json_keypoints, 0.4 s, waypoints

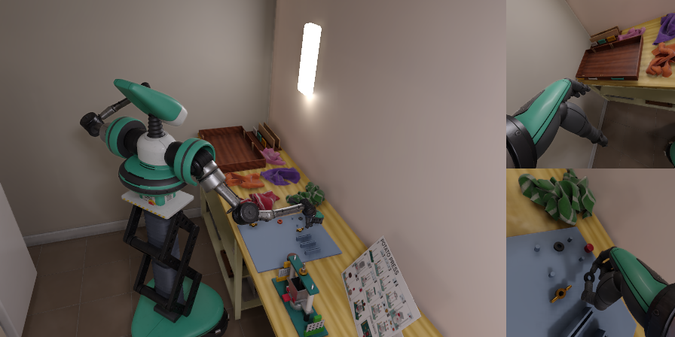R 425 -618 858, 0 0 -100, 98 -20 0, 9, tips 18 30 107, 18 63 108, 6 45 64, -10 42 57, -22 41 52. L 394 314 1250, 0 0 -100, -100 0 0, 96, tips 15 12 123, 21 -106 124, 4 -106 125, -13 -107 122, -28 -104 102. Base. Camera -960 -1010 2044, 75 41 -52, 50 -87 4
{"right": {"points": [425.9, -617.3, 977.9, 411.3, -615.0, 857.9, 439.7, -620.6, 857.9], "thumb": [18.1, 29.7, 106.7], "index": [18.2, 62.9, 108.1], "middle": [6.3, 44.6, 64.2], "ring": [-10.4, 42.3, 57.4], "little": [-21.7, 41.4, 52.5]}, "left": {"points": [394.4, 314.0, 1370.0, 336.4, 313.7, 1250.0, 452.4, 313.7, 1250.0], "thumb": [15.1, 12.0, 123.1], "index": [21.1, -105.7, 124.2], "middle": [4.0, -106.2, 125.3], "ring": [-12.5, -106.9, 121.5], "little": [-28.1, -104.4, 102.2]}, "base": [0.0, 0.0, 0.000]}

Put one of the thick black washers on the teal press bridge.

{"right": {"points": [290.8, -642.4, 1055.6, 278.3, -640.1, 935.6, 302.5, -644.8, 935.6], "thumb": [17.4, 32.1, 105.0], "index": [18.3, 58.8, 105.9], "middle": [6.3, 44.7, 64.2], "ring": [-10.1, 41.8, 57.5], "little": [-20.9, 40.6, 52.2]}, "left": {"points": [393.8, 313.9, 1370.1, 335.9, 313.7, 1250.1, 451.9, 313.6, 1250.2]}, "base": [0.0, 0.1, 0.000]}
